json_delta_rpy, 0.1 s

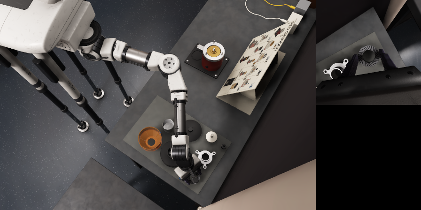R 828 -359 45, 33 -20 -92, -52 -86 0, 57. Base. Camera 834 -534 1324, -20 33 -92, 94 34 -8

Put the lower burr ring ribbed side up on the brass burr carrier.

{"arm": {"position": {"x": -2.6, "y": 17.9, "z": 10.1}, "rotation": {"roll": 0.0, "pitch": 0.5, "yaw": 2.2}, "grip": 0.43}}
